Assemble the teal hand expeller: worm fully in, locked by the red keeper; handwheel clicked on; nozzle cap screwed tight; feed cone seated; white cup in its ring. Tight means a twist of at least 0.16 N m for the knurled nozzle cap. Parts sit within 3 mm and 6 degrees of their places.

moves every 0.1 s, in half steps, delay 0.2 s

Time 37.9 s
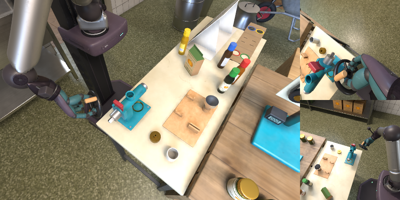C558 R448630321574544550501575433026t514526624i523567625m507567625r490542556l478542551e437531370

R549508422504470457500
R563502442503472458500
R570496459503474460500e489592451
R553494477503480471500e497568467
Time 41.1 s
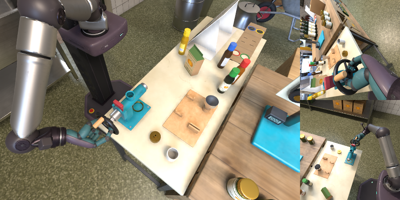C558 R464630306566511574550567445027t514526624i524567625m506568625r490543556l478542551e431555352

R517498526
R511498517
hold
R503498507
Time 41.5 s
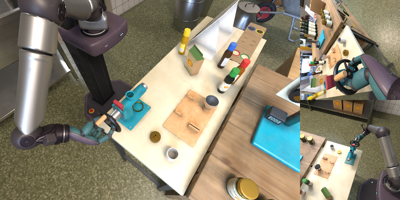C558 R466630308567511574550567445026t514526624i524567625m506568625r490543556l478542551e432553354

R498498501
R494498496
R490498491
hold
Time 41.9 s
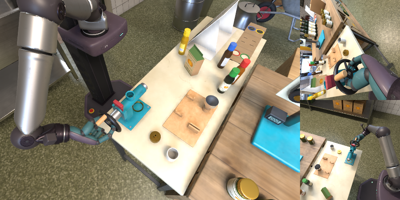C558 R466630308566511574550567445027t514526624i524567625m506568625r490543556l478542551e432553353

hold
hold
R503498507
R508498514t502520494i499491498m500490497
